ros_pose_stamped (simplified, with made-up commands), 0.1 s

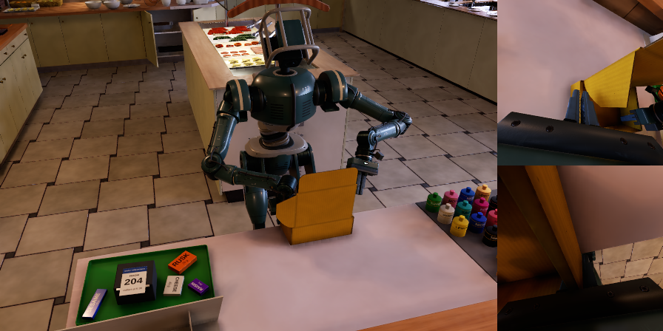R 403 -126 780, -27 -1 -96, 1 -100 1, 9. L 480 154 919, 55 -35 -76, -19 -94 29, 5. Base. Camera 1646 -543 1790, -84 20 -50, 24 97 -2
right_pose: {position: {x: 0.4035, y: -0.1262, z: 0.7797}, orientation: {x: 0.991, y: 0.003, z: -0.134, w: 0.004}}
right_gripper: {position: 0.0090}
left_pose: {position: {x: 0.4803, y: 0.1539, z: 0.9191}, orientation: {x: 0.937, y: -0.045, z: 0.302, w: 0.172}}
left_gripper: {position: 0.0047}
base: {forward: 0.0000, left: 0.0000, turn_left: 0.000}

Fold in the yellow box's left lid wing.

right_pose: {position: {x: 0.4008, y: -0.1261, z: 0.7756}, orientation: {x: 0.989, y: 0.005, z: -0.148, w: 0.006}}
right_gripper: {position: 0.0000}
left_pose: {position: {x: 0.4330, y: 0.1489, z: 0.9043}, orientation: {x: 0.959, y: -0.020, z: 0.259, w: 0.112}}
left_gripper: {position: 0.0380}
